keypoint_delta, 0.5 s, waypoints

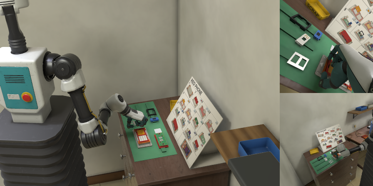R -77 1168 1608, 1 100 0, 98 -1 22, 24, tips 16 20 106, 17 74 107, 6 44 74, -10 40 66, -21 39 59. Base. Camera 1196, -3 51 86, 100 5 0

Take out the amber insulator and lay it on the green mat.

R520504460495499498504499499t500498500i500502500m500500501r500500501l500500500 B500500500
